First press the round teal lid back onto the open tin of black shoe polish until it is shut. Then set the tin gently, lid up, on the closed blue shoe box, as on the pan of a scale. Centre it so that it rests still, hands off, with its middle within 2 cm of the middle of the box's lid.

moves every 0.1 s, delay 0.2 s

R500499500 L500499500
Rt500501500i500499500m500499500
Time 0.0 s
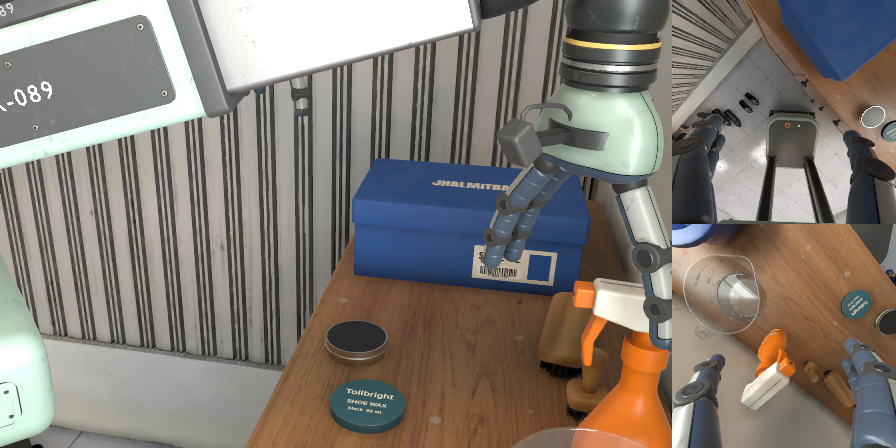C523 R544562365500600500447500585126t500425646i512574647m488574647e520507367 L480557499500600500553500415126t500575645i512426647m488426647e458504489

R498499501500502500500t500512500i500488500m500488500
R495500502500506500500
R489500505500510500500t500510499i500490499m500490499
R484502508500513501500t500507499i500497499m500497499
R477504511500515501500t500506500i500496500m500496500
R472507515500517501500t500500501
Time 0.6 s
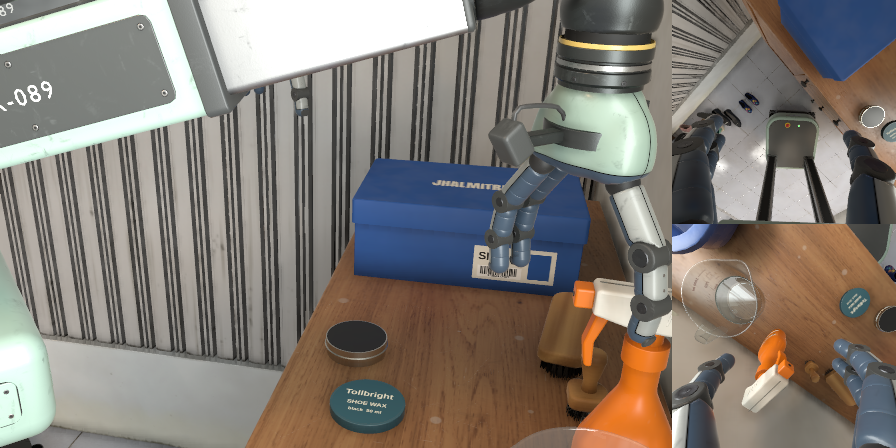C523 R542562366500600500454500589105t500438646i512560647m488560647e517508368 L480557499500600500553500415126t500575645i512426647m488426647e458503489

R468511518500518501500t500510502i500486501m500486501
R467515522500519501500t500501500i500498500m500498500
R469519525500520501500t500507500i500494500m500494500
R471522527500522501500t500497498i500504499m500504499
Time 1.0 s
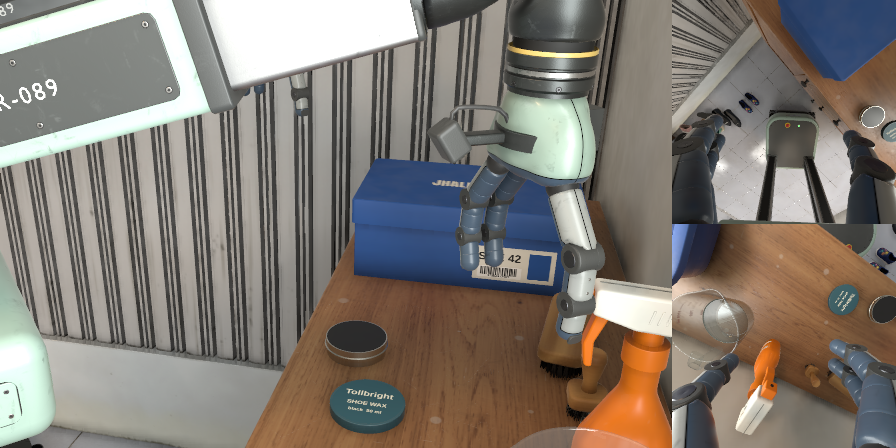C523 R532565371499600500472500596090t500445647i512552647m488552647e508511373 L480557499500600500553500415126t500575645i512426647m488426647e458503489

R475525529501522501500t500497499
R478527529501523501500
R481529530501523501500i500502500m500502500
R483530529500523501500
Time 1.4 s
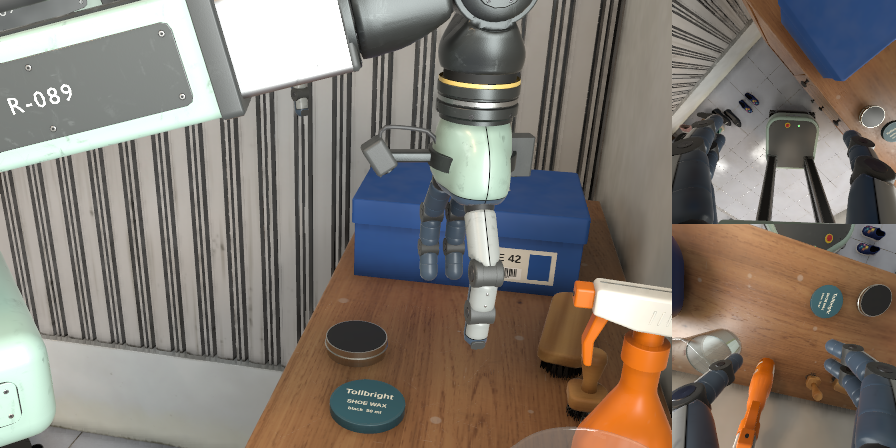C523 R523573380498600501497499600094t500444646i512554646m488554646e499518380 L480557499500600500553500415126t500575645i512426647m488426647e458503489

R484532529500522501500
R485533528500522501500
R486534527501522501500
R486534526501522501500
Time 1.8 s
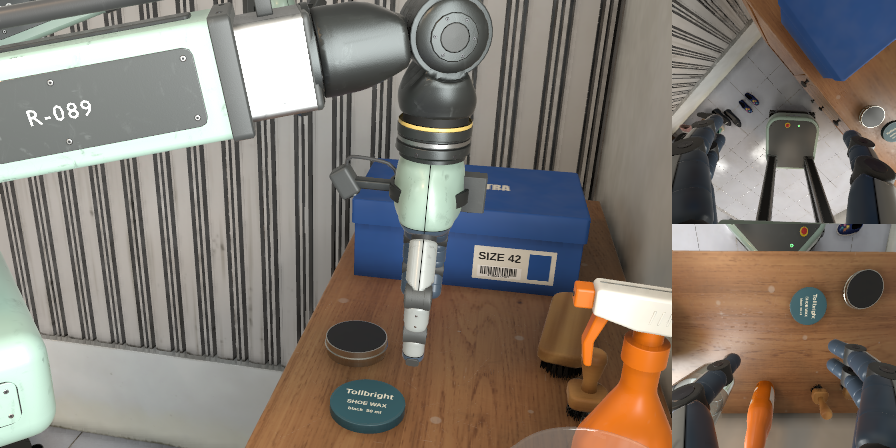C523 R517584390497600501524499597096t500443646i512556647m488556647e494527387 L480557499500600500553500415126t500575645i512426647m488426647e458503489

R487534524501520501500
R487534521500519501500
R489531517500518501500
R491527513500517501500
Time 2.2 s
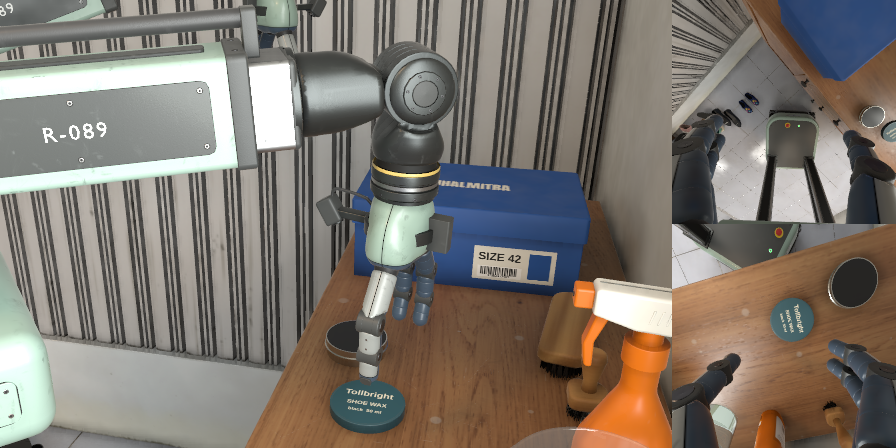C523 R513596399496600502547500588096t500443646i512556647m488556647e490537393 L480557499500600500553500415126t500575645i512426647m488426647e458503489

R493521509501515500500
R495515506501513500500
R497508503500510500500
R499503502
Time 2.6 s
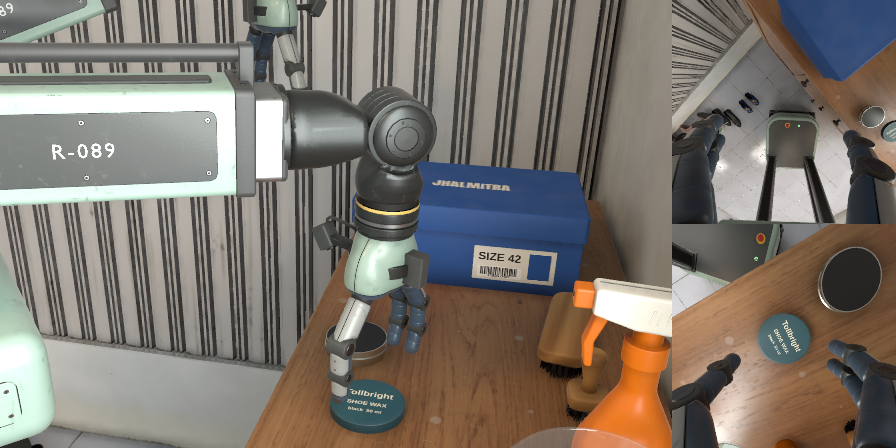C523 R510605403496600503564500577096t500443646i512556647m488556647e487543395 L480557499500600500553500415126t500575645i512426647m488426647e458503489

hold
hold
hold
hold
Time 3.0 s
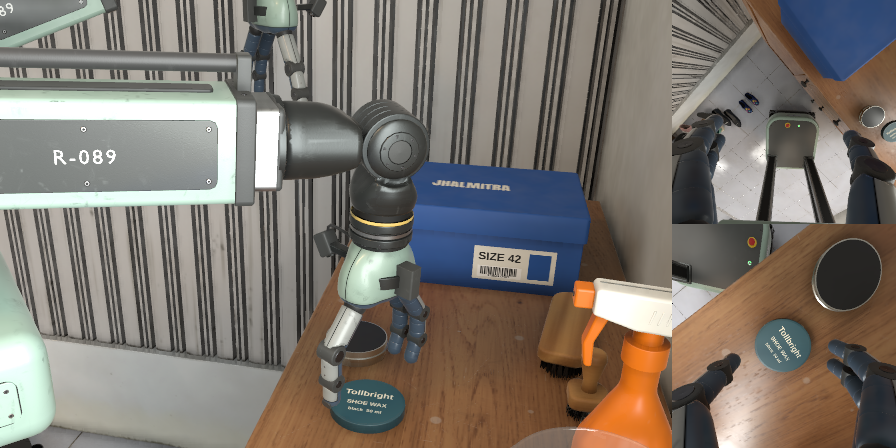C523 R509606404496600503569500573096t500443646i512556647m488556647e487544396 L480557499500600500553500415126t500575645i512426647m488426647e458503489

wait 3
R500503499
R500507499
R499515499
R499520499
R500520499
R500516499
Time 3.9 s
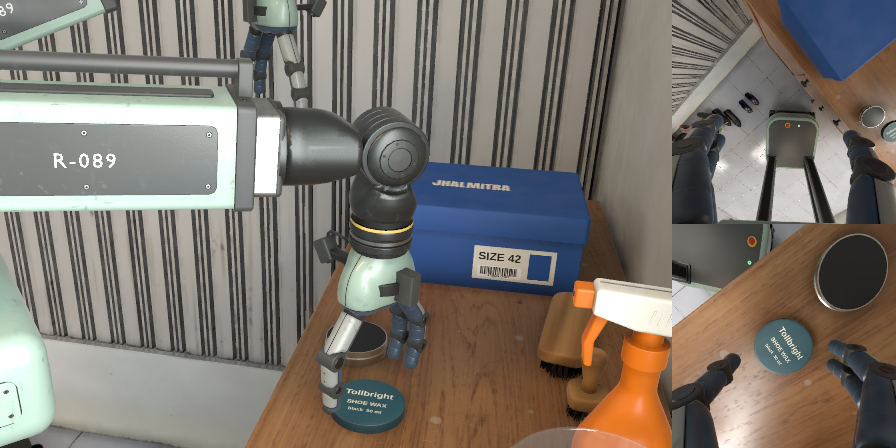C523 R509610404496600503569500573096t500443646i512556647m488556647e487547396 L480557499500600500553500415126t500575645i512426647m488426647e458503489

R500511500
R499508500
hold
R500503500
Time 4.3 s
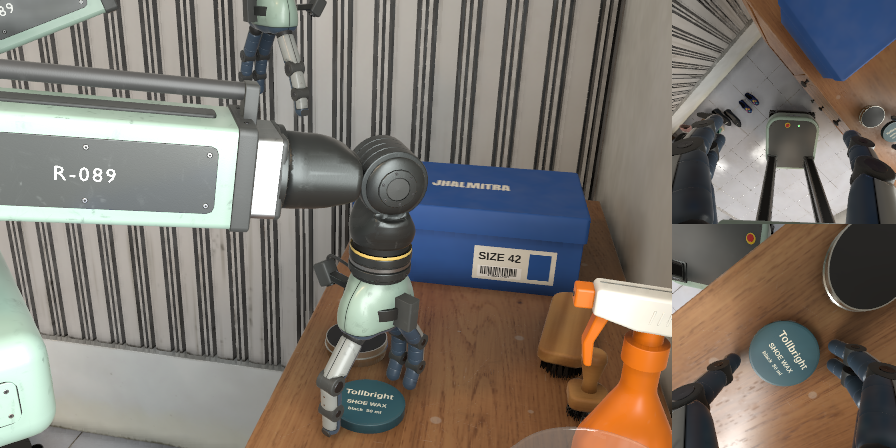C523 R509615403496600503569500573096t500443646i512556647m488556646e487550395 L480557499500600500553500415126t500575645i512426647m488426647e458503489

R500502500500500501500
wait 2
R500500500t500506500i500495500m500494501
R500499500t500512500i500489500m500488501
Rt500513500i500488500m500487500
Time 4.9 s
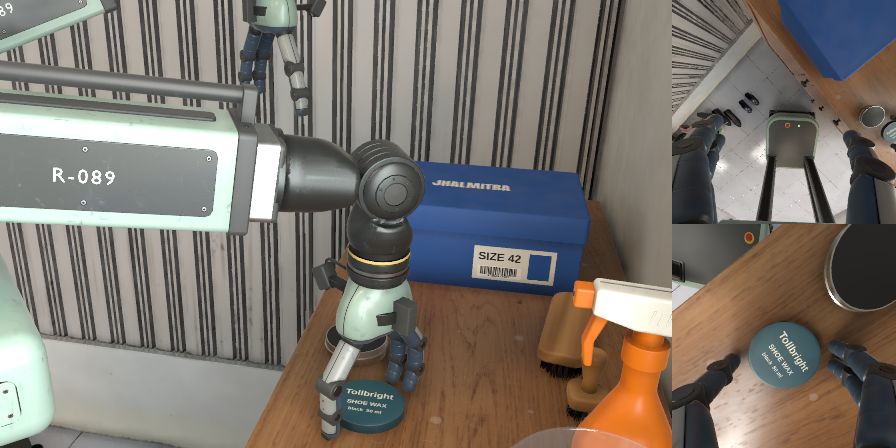C523 R509615403497600504569499573095t500443645i512555647m488556646e487551395 L480557499500600500553500415126t500575645i512426647m488426647e458504489

R500499500i500488500m500487500
Ri500495500m500488500
Rt500495500i500498500m500501500
Rt500500501i500495500m500501500
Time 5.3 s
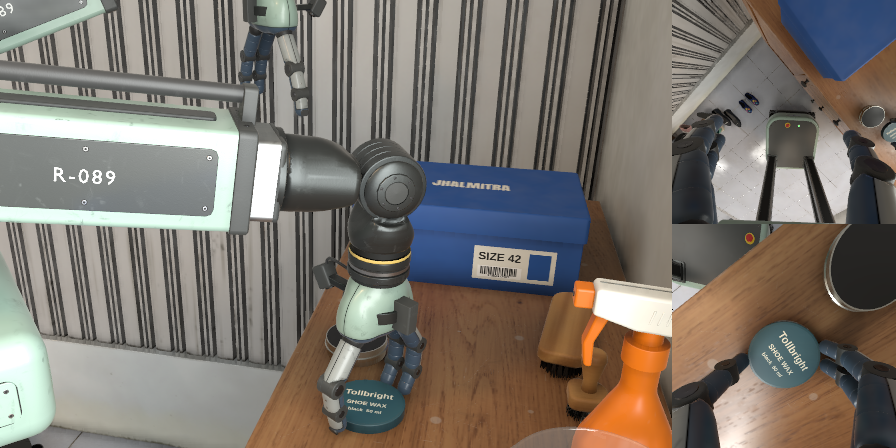C523 R509615403497600504569499573075t500453646i512545647m488545646e487550395 L480557499500600500553500415126t500575645i512426647m488426647e458503489

Rt500506500i500493500m500498500
Rt500506500m500495500
R500498501t500510499i500489499m500490500
R500493500i500488499m500490500
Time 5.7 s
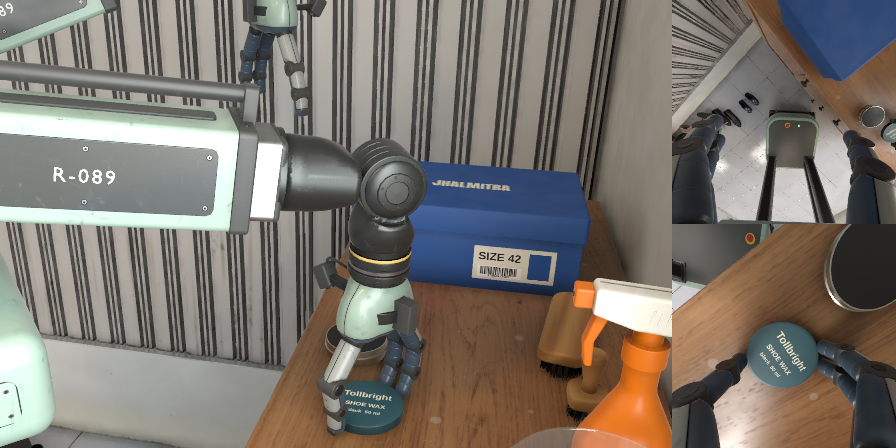C523 R509615403496600504569500573075t500452646i512544647m488544646e487550395 L480557499500600500553500415126t500575645i512426647m488426647e458503489

R500486501t500510499i500488499
R500476506
R499471514m500493500
R498477527
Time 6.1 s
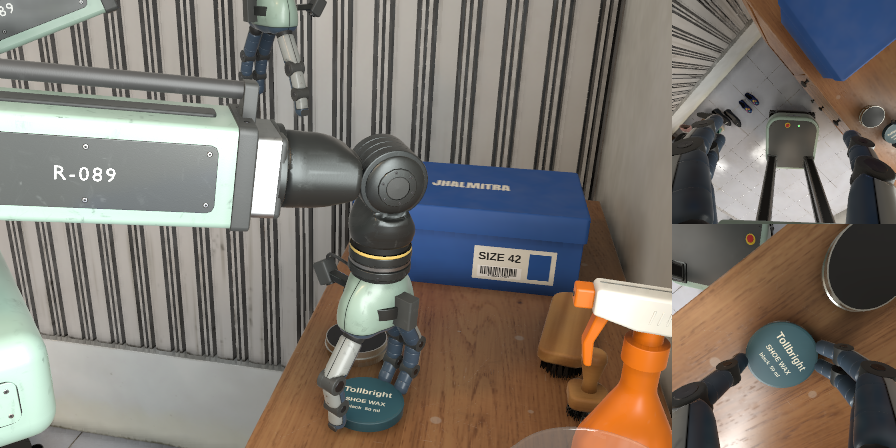C523 R509612403496600504569500573073t500452645i512542647m488541647e487548396 L480557499500600500553500415126t500575645i512426647m488426647e458503489

R497488536
R497497536
R498500528
R499500516
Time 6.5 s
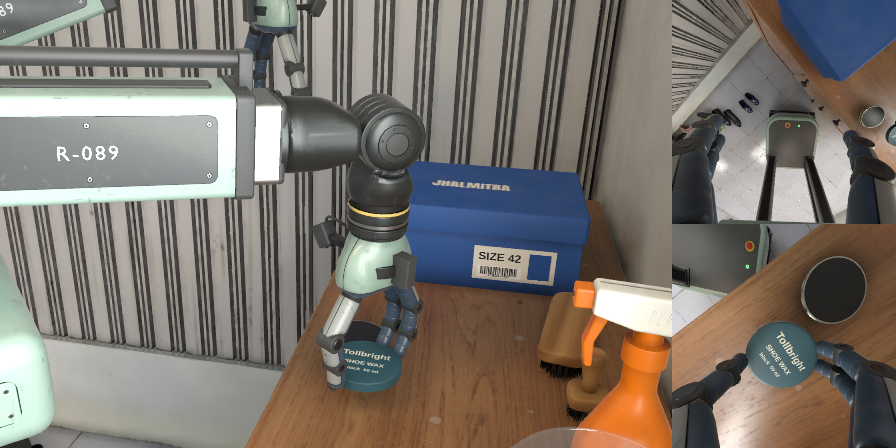C523 R509606412496600503569500573073t500452645i512542647m488541647e487543404 L480557499500600500553500415126t500575645i512426647m488426647e458503489

R500500507
R500500502
hold
hold
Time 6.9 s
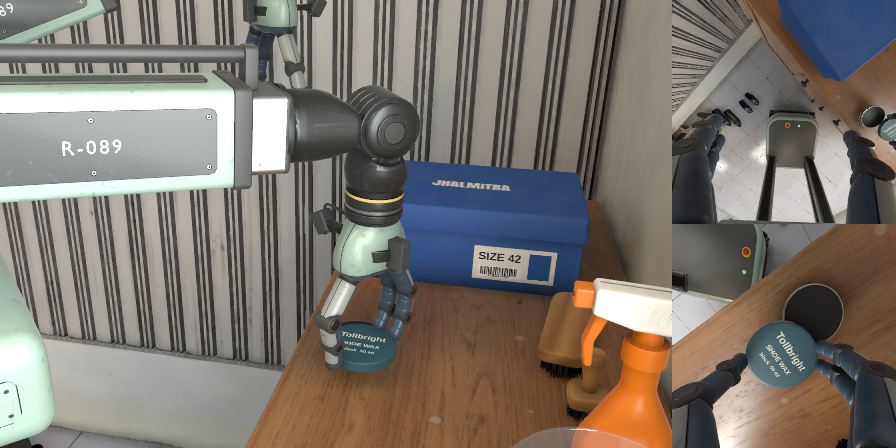C523 R508606418496600503569500573073t500452645i512542647m488541647e487544407 L480557499500600500553500415126t500575645i512426647m488426647e458503489

hold
R499500510503500499500
R498501519505500498500
R498502527508500498500
R498503528508500499500
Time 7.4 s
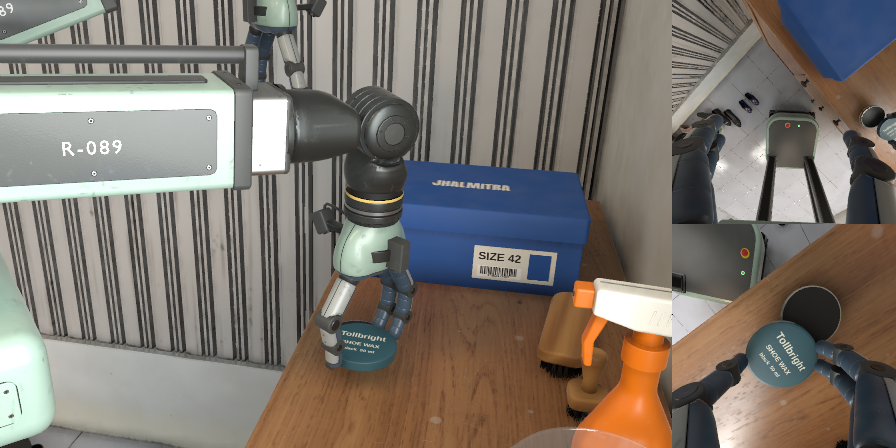C523 R508606420497600506569498573073t500452645i512542647m488541647e487544408 L480557499500600500553500415126t500575645i512426647m488426647e458503489

R499504524506500500500
R499505519
R499505512
R499505508
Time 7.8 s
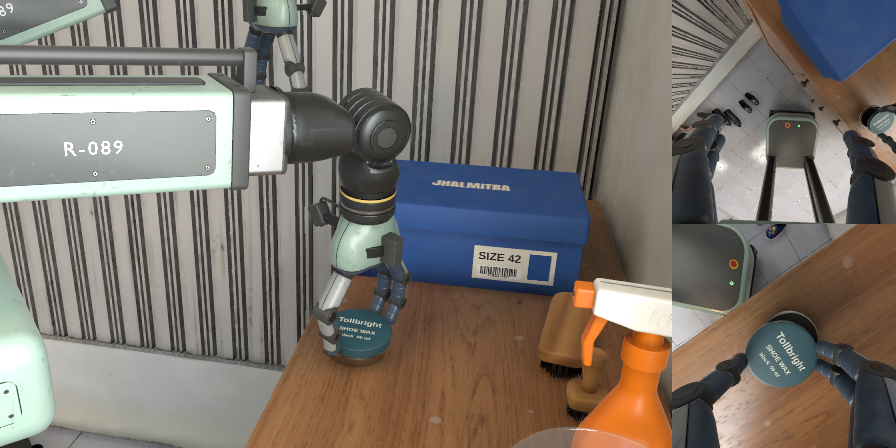C523 R508608429498599513569492572073t500452645i512542647m488541647e486545411 L480557499500600500553500415126t500575645i512426647m488426647e458503489

R500504506
R500503505499500500500
R500502504496500500500
R500503502494500500500
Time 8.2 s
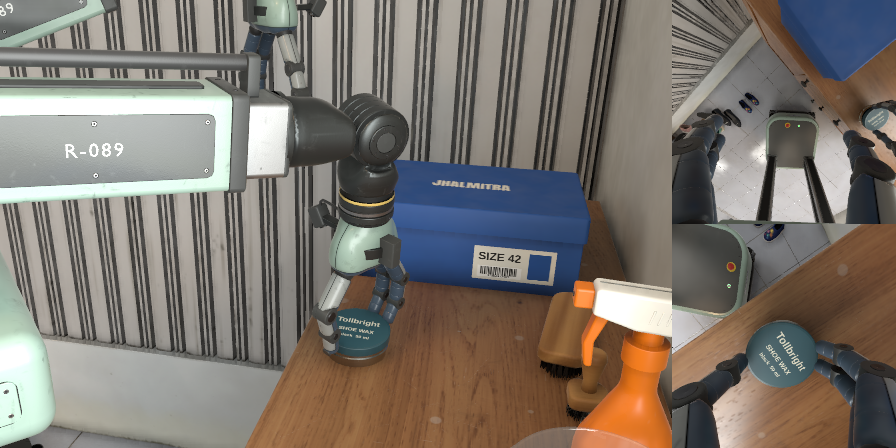C523 R508610432498599513569492572073t500452645i512542647m488541647e487547413 L480557499500600500553500415126t500575645i512426647m488426647e458503489

R500503502493500500500
R500504502493500499500
R499502501495500499500
R499501501
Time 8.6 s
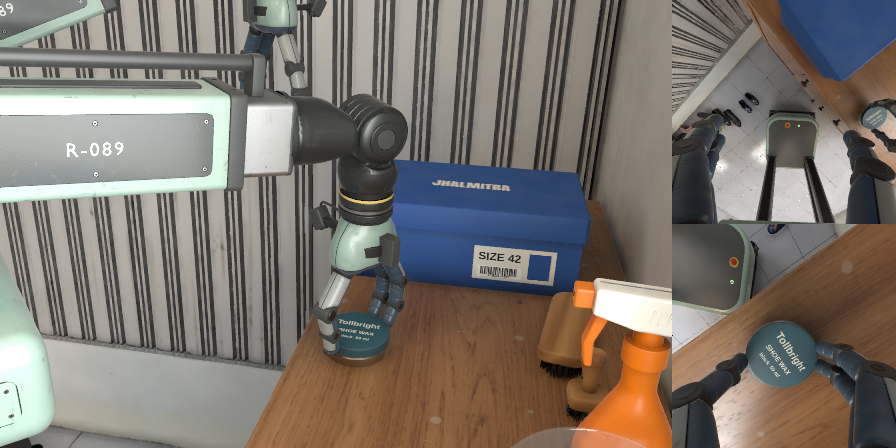C523 R508611432498600506569497573073t500452645i512542647m488541647e487547417 L480557499500600500553500415126t500575645i512426647m488426647e458503489

hold
hold
Rt500515500i500487499m500490499
Rt500527497i500478497m500482497
R500500500t500538492i500470494m500473494
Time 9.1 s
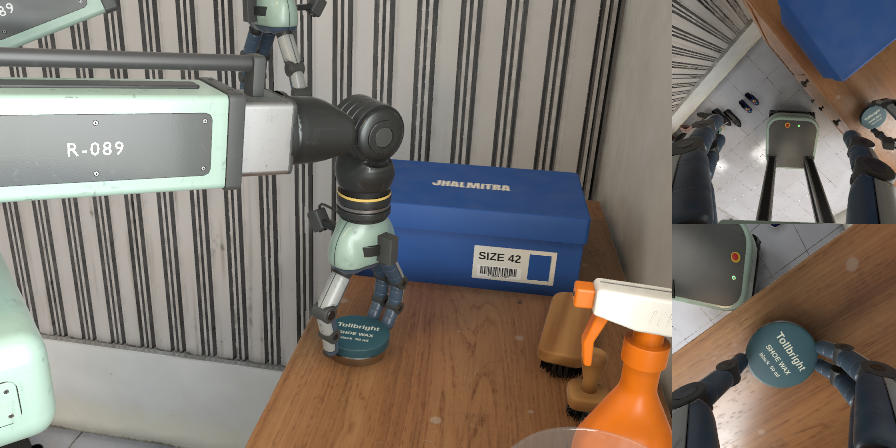C523 R508611432499600504569498573073t500452645i512542647m488541647e487548418 L480557499500600500553500415126t500575645i512426647m488426647e458503489

R500501500i500469494
R500503500t500538491i500469493m500472494
R500505500
R500507500
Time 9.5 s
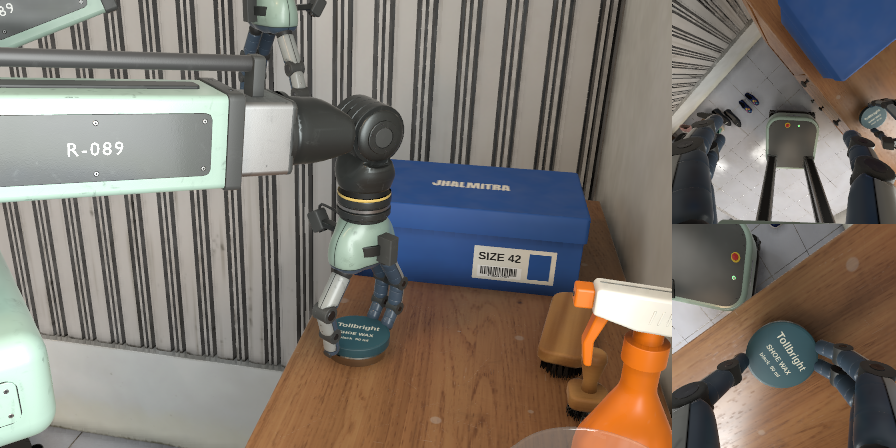C523 R508611432499600504569498573071t500453645i512542647m488541646e487548418 L480557499500600500553500415126t500575645i512426647m488426647e458503489

R500508500
R500510500
R500510500
R500510500499500501500
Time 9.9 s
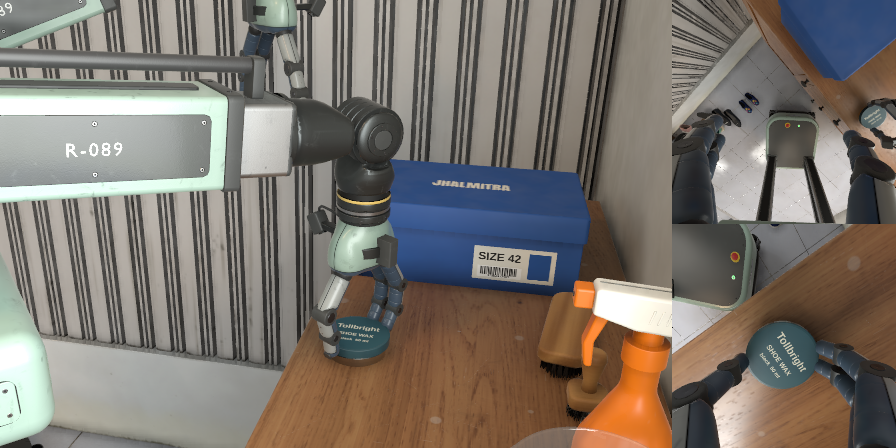C523 R508612432499600504569498573071t500454645i512542646m488541646e487548418 L480557499500600500553500415126t500575645i512426647m488426647e458503489

hold
Rt500529496i500476497m500479497
R500504500t500510500i500492500m500493500
R500500500499500500500t500499500i500501500m500501500
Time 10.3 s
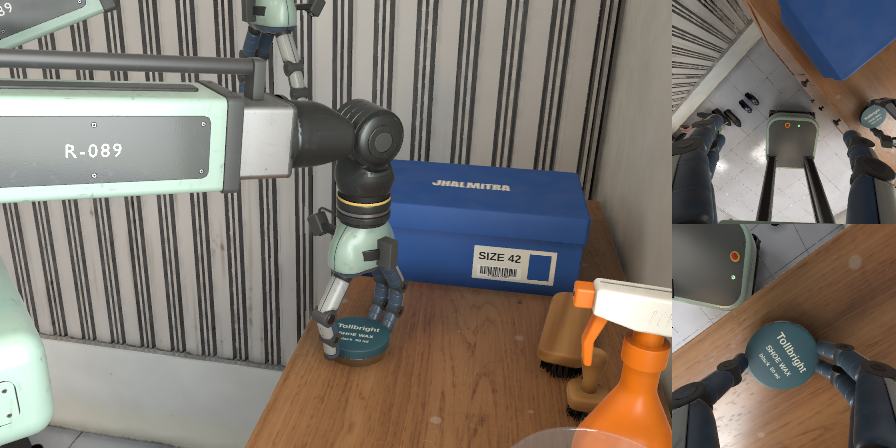C523 R508613432499600503569498573071t500453645i512542646m488541646e487549418 L480557499500600500553500415126t500575645i512426647m488426647e458504489

R499499501496500497500t500497500i500503500m500503500
R499499502492500493500
R498499502490500489500
R498499502489500488500
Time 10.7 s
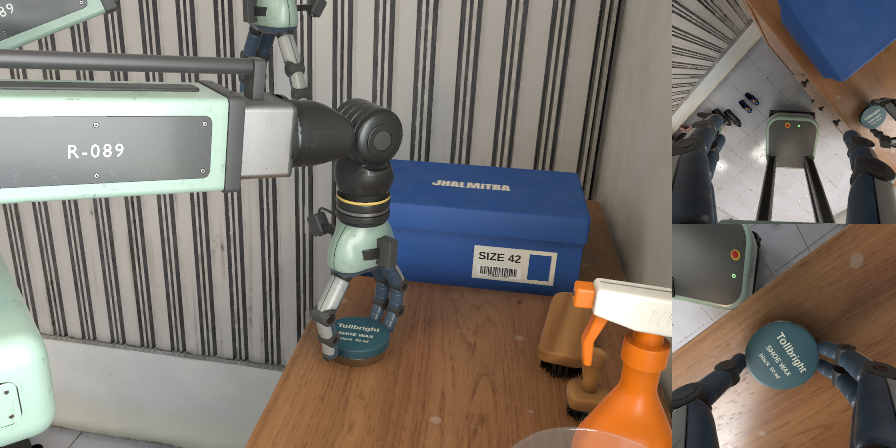C523 R508613432501600500569499573077t500450645i512545646m488544646e485549420 L480557499500600500553500415126t500575645i512426647m488426647e458504489

R498499502488500488500
R498500502489500489500
R499500502492500492500t500502500
hold
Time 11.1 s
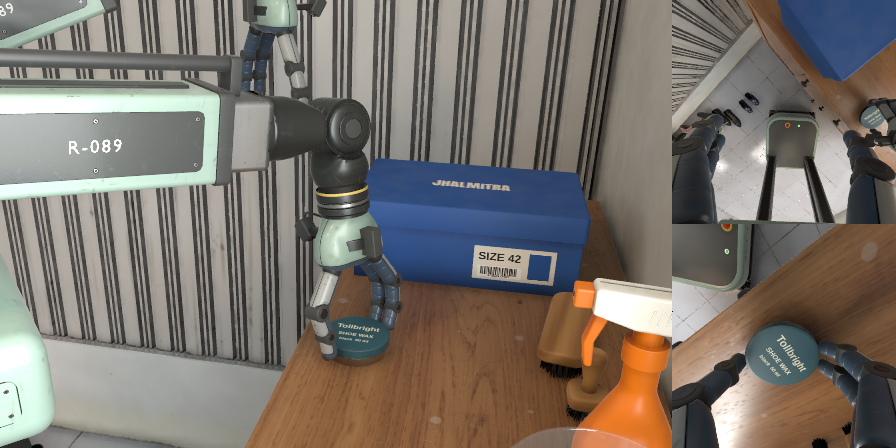C523 R507612433515598486569500573078t500450645i512545646m488544646e478549426 L480557499500600500553500415126t500575645i512426647m488426647e458503489

R500499500
Ri500493501m500494501
Rt500507500i500495500m500495500
Rt500522498i500485499m500485499
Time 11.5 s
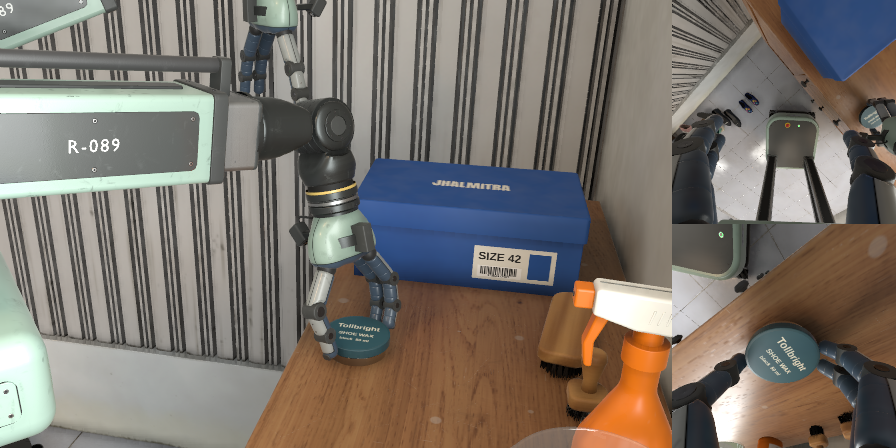C523 R507612433519597483569500573076t500451645i512544646m488543646e476550428 L480557499500600500553500415126t500575645i512426647m488426647e458503489

Rt500535494i500477496m500477496
R500499500t500538492i500472495m500473495
R500495500t500539491i500470494m500471494
R501490501m500470494
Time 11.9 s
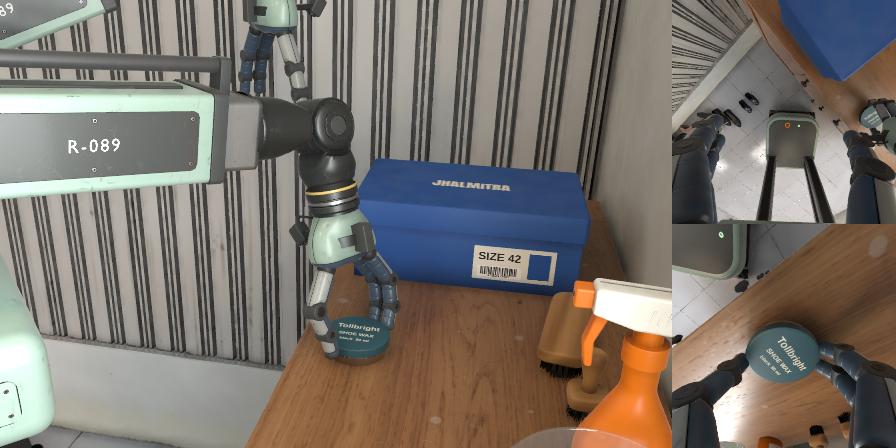C523 R507612433519597483569500573071t500454645i512543646m488542646e476550428 L480557499500600500553500415126t500575645i512426647m488426647e458503489

R502484504
R504481507
R505481509
R505485508
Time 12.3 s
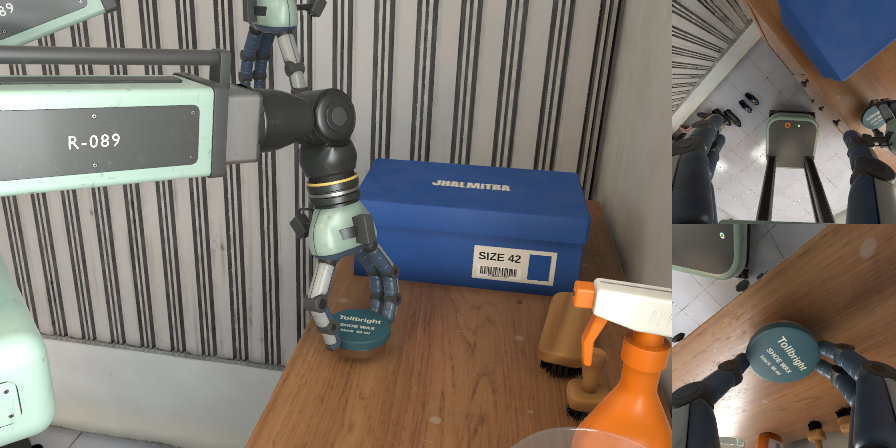C523 R508608434519597483569500573071t500455645i512543646m488542646e477547429 L480557499500600500553500415126t500575645i512426647m488426647e458503489

R504490505
hold
hold
hold
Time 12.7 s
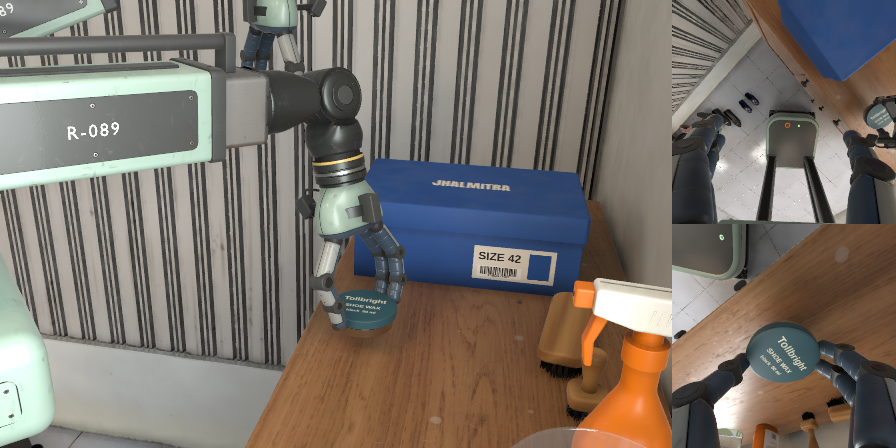C523 R509604436518597483569500573071t500455645i512543646m488542646e478544431 L480557499500600500553500415126t500575645i512426647m488426647e458503489

R502496503500496500500
R505491508500492500500
R509484515500488500500
R514476522500486500500
R519468529500484500500
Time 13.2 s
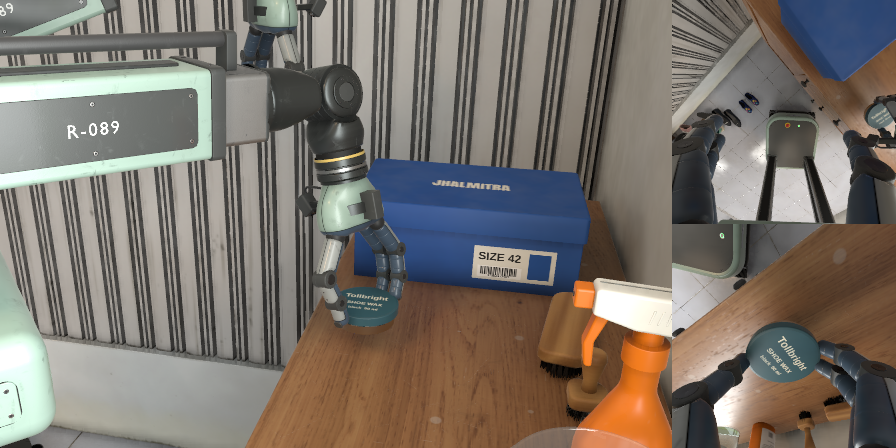C523 R510603437519597484565500576071t500455645i512543646m488542646e479542432 L480557499500600500553500415126t500575645i512426647m488426647e458503489

R523462535500482500500
R526458539500480500500
R528456541500479500500
R529458543500479500500
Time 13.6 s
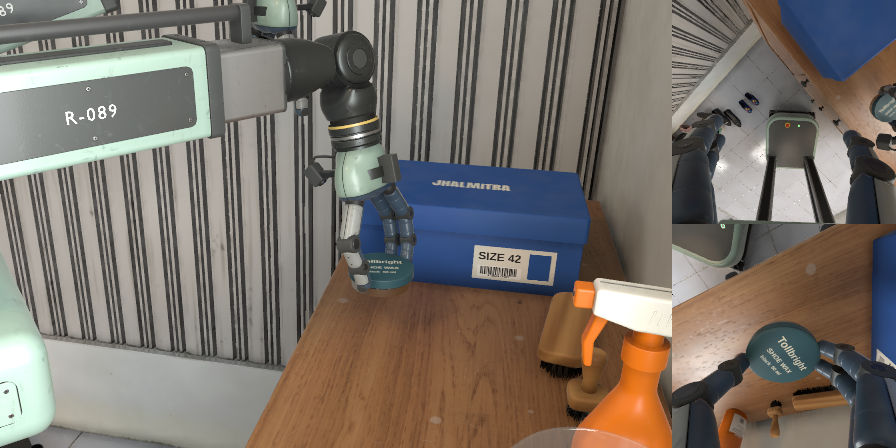C523 R517592447522597488549500587071t500455645i512543646m488542646e485533440 L480557499500600500553500415126t500575645i512426647m488426647e458503489

R530461545500478500500
R531467548500478500500
R533473550500477500500
R535481553501477499500
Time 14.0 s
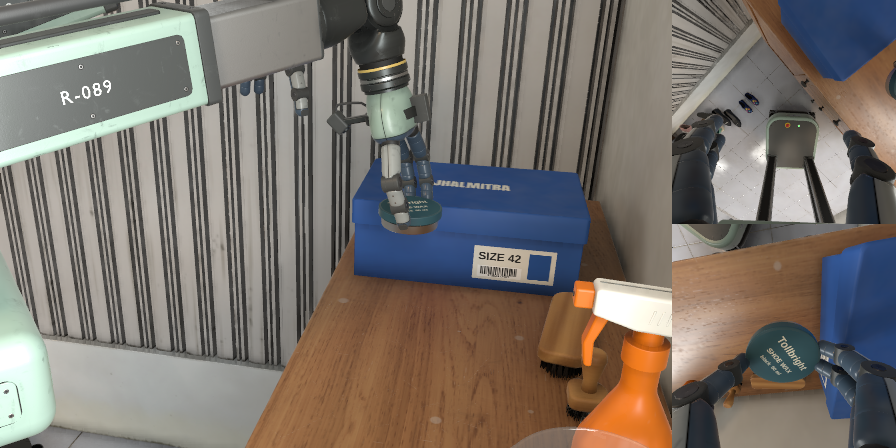C523 R527579462524597493526501597071t500455645i512543646m488542646e495522451 L480557499500600500553500415126t500575645i512426647m488426647e458503489

R536488554501477500500
R536495555501478500500
R536500553500479500500
R531509547501480500500
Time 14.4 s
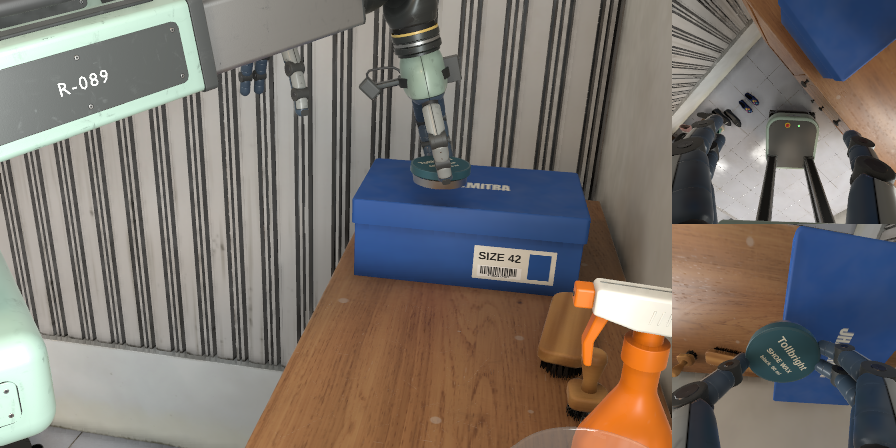C523 R539573480524597500499500600071t500455645i512543646m488542646e507517465 L480557499500600500553500415126t500575645i512426647m488426647e458503489

R524517537501480500500
R515521523501482499500
R508521511501483499500
R503516503500485499500
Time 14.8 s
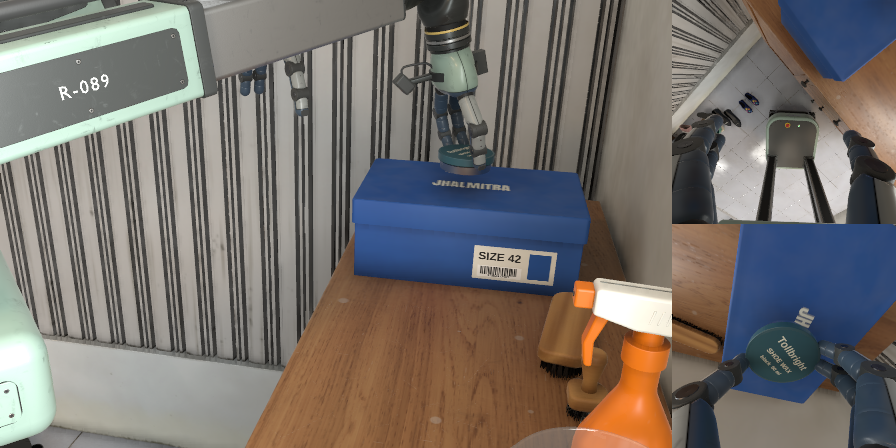C523 R549576495523597506475500597071t500455645i512543646m488542646e517521475 L480557499500600500553500415126t500575645i512426647m488426647e458503489

R501510500500487500500
R500506500
R500504499
hold
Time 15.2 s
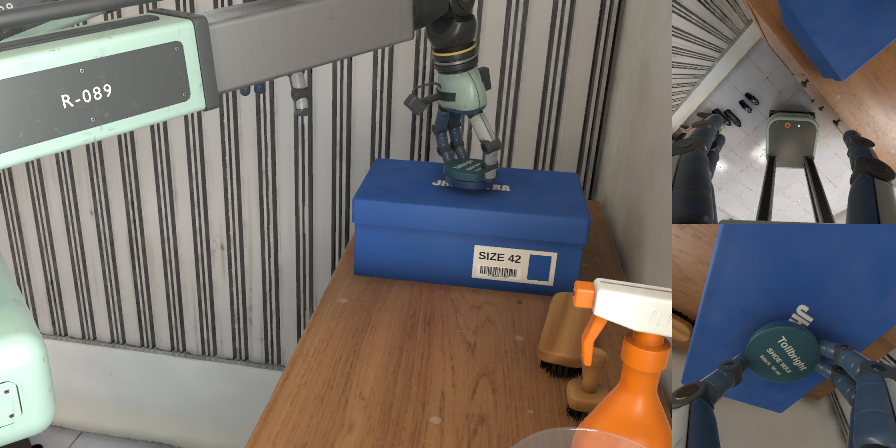C523 R551582497522597510459500591071t500455645i512543646m488542646e519525474 L480557499500600500553500415126t500575645i512426647m488426647e458503489

R499501499
hold
hold
Rt500520497i500484498m500485498
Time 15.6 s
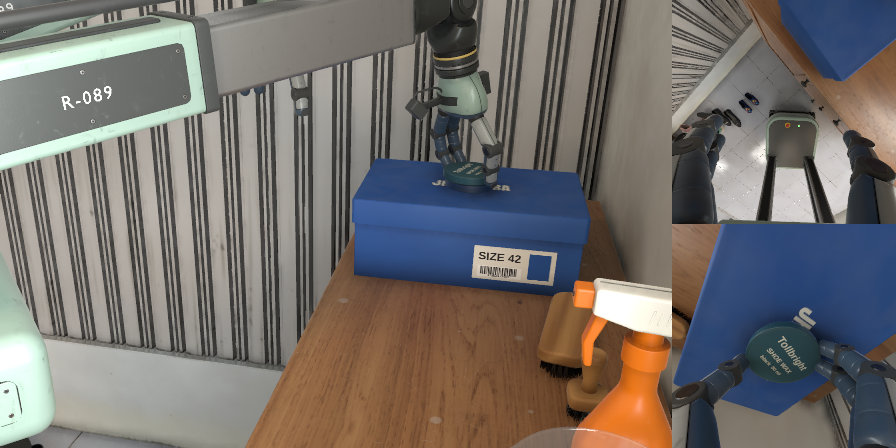C523 R551583497522597511458500591071t500455645i512543646m488542646e518526474 L480557499500600500553500415126t500575645i512426647m488426647e458503489

Rt500501500i500500501m500500501
Rt500498500i500502500m500502500
Rt500496500i500504500m500504500
Rt500494500i500507500m500508500
Rt500494500m500508500
Rt500498500i500504500m500505500
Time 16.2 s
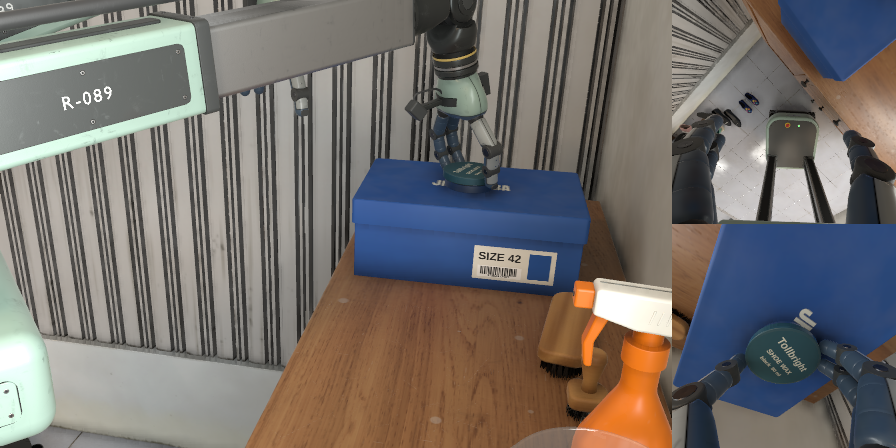C523 R551583497522597510458500591081t500450645i512548647m488547647e518526474 L480557499500600500553500415126t500575645i512426647m488426647e458504489

Ri500501500
R500495500t500491500i500510500m500510500
R500489500t500480500i500518500m500518500
R499477499t500483501i500517500m500517500
R496463497t500490500i500510499
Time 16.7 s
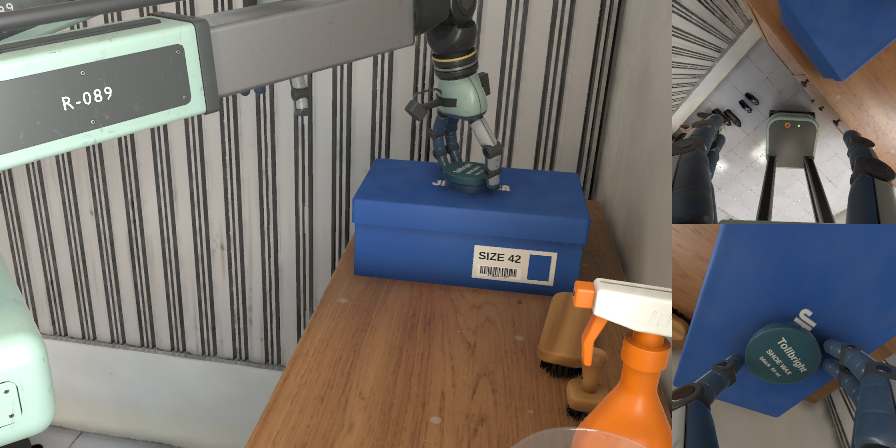C523 R551583497522597510458500591098t500442645i512557647m488557647e518525474 L480557499500600500553500415126t500575645i512426647m488426647e458503489

R494452494
R491446492
R491452492
R492462493t500501500
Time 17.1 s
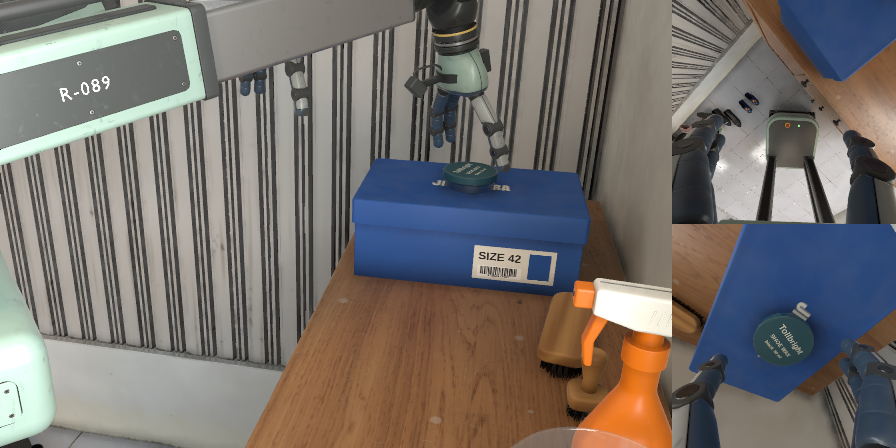C523 R549570496522597510458500591126t500428646i512570647m488571647e517513473 L480557499500600500553500415126t500575645i512426647m488426647e458503489

R495476496t500501500
hold
hold
hold
